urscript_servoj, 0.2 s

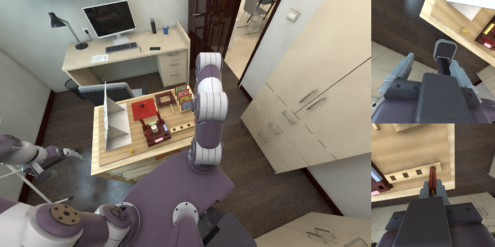R joints 39 35 34 92 0 20 -18, 348 -424 162, -1 1 -100, -36 -93 0, 19. L joints 17 11 15 110 0 44 -17, 392 290 365, 0 0 -100, 0 -100 0, 94. Torso joints 903. Base. Head -38 60. Camera -5 -42 912, 39 -31 -87, -61 -79 0
servoj([0.6852, 0.6115, 0.5908, 1.6067, 0.0009, 0.3423, -0.3223]) # right
rq_move(203) # right
servoj([0.2991, 0.1949, 0.2605, 1.9163, -0.0026, 0.7668, -0.3006]) # left
rq_move(0) # left
set_torso([0.903])
set_base([0.000, 0.000, 0.0000])
set_head([-0.6616, 1.0462])

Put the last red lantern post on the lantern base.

servoj([0.6795, 0.5504, 0.5763, 1.6443, 0.0020, 0.3803, -0.3176]) # right
rq_move(230) # right
servoj([0.3006, 0.1942, 0.2607, 1.9171, -0.0020, 0.7661, -0.3025]) # left
set_base([0.000, 0.000, 0.0002])
set_head([-0.6595, 1.0462])
